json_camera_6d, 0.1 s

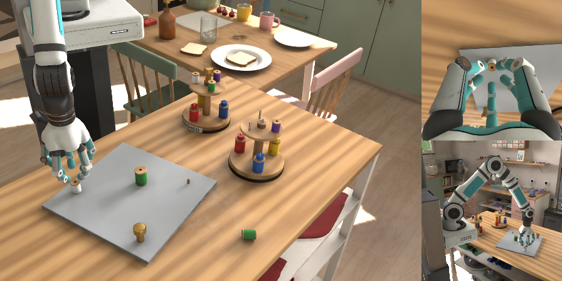R -337 73 1017, -4 80 59, 100 0 7, 36, tips 0 -26 146, 25 -8 146, 15 21 147, -15 21 146, -24 -8 146. Base. Camera 754, 5 -81 -59
{"arm": {"position": [-0.337, 0.073, 1.017], "rotation": [-0.057, -0.594, 0.803, 0.998, -0.001, 0.070], "gripper": 0.036, "thumb": [0.000, -0.026, 0.146], "index": [0.025, -0.008, 0.146], "middle": [0.015, 0.021, 0.147], "ring": [-0.015, 0.021, 0.146], "little": [-0.024, -0.008, 0.146]}, "base": [0.000, 0.000, 0.000]}

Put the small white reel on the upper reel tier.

{"arm": {"position": [-0.338, 0.079, 1.021], "rotation": [-0.057, -0.589, 0.806, 0.997, 0.001, 0.071], "gripper": 0.037, "thumb": [0.000, -0.026, 0.146], "index": [0.025, -0.009, 0.147], "middle": [0.015, 0.021, 0.147], "ring": [-0.015, 0.022, 0.147], "little": [-0.024, -0.008, 0.146]}, "base": [0.000, 0.000, 0.000]}
